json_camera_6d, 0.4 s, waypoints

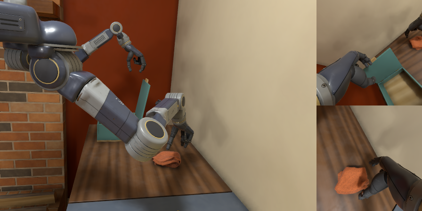R 82 180 985, -23 96 17, 66 3 75, 96, tips 15 -12 123, 24 105 124, 7 106 126, -10 40 66, -21 39 60. L -126 -199 1227, -8 97 24, -99 -5 -12, 40, tips 15 -19 124, 23 -74 125, 6 -74 125, -10 -40 67, -21 -39 60. Base. Camera 1270, 8 -97 -24
{"right": {"position": [0.082, 0.180, 0.985], "rotation": [-0.713, -0.285, 0.640, 0.662, 0.028, 0.749], "gripper": 0.096, "thumb": [0.015, -0.012, 0.123], "index": [0.024, 0.105, 0.124], "middle": [0.007, 0.106, 0.126], "ring": [-0.010, 0.040, 0.066], "little": [-0.021, 0.039, 0.060]}, "left": {"position": [-0.126, -0.199, 1.227], "rotation": [0.107, 0.247, -0.963, -0.991, -0.049, -0.123], "gripper": 0.040, "thumb": [0.015, -0.019, 0.124], "index": [0.023, -0.074, 0.125], "middle": [0.006, -0.074, 0.125], "ring": [-0.010, -0.040, 0.067], "little": [-0.021, -0.039, 0.060]}, "base": [0.000, 0.000, 0.000]}

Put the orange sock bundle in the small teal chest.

{"right": {"position": [0.063, 0.167, 0.983], "rotation": [-0.955, -0.159, 0.249, 0.277, -0.187, 0.943], "gripper": 0.096, "thumb": [0.015, -0.012, 0.123], "index": [0.024, 0.106, 0.124], "middle": [0.007, 0.106, 0.126], "ring": [-0.010, 0.041, 0.066], "little": [-0.021, 0.039, 0.060]}, "left": {"position": [-0.127, -0.199, 1.227], "rotation": [0.107, 0.247, -0.963, -0.991, -0.049, -0.123], "gripper": 0.040, "thumb": [0.015, -0.019, 0.124], "index": [0.023, -0.074, 0.125], "middle": [0.006, -0.074, 0.125], "ring": [-0.010, -0.040, 0.067], "little": [-0.021, -0.039, 0.059]}, "base": [0.000, 0.000, 0.000]}
